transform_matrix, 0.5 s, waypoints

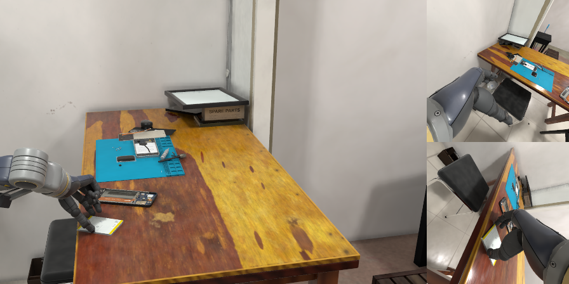R 323 -575 17, 35 -37 -86, 78 62 5, 61, tips 15 8 124, 24 84 125, 6 84 125, -10 40 66, -22 39 59. L 419 29 247, 5 -69 -72, -99 -12 5, 96, tips 15 12 123, 21 -106 124, 4 -106 125, -13 -107 122, -28 -104 102. Camera -388 -1362 583, 79 51 -35, 54 -84 1
right matrix: -0.518 0.781 0.348 0.323 0.689 0.622 -0.371 -0.575 -0.507 0.047 -0.861 0.017; gripper: 0.061; thumb: 0.015 0.008 0.124; index: 0.024 0.084 0.125; middle: 0.006 0.084 0.125; ring: -0.010 0.040 0.066; little: -0.022 0.039 0.059
left matrix: 0.121 -0.992 0.046 0.419 -0.712 -0.119 -0.692 0.029 0.692 0.051 -0.720 0.247; gripper: 0.096; thumb: 0.015 0.012 0.123; index: 0.021 -0.106 0.124; middle: 0.004 -0.106 0.125; ring: -0.013 -0.107 0.122; little: -0.028 -0.104 0.102

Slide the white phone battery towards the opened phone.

right matrix: -0.529 0.771 0.355 0.314 0.687 0.634 -0.355 -0.546 -0.499 0.056 -0.865 0.016; gripper: 0.082; thumb: 0.019 -0.003 0.124; index: 0.024 0.095 0.125; middle: 0.006 0.094 0.125; little: -0.021 0.039 0.060
left matrix: 0.120 -0.992 0.047 0.420 -0.711 -0.119 -0.693 0.029 0.693 0.050 -0.720 0.247
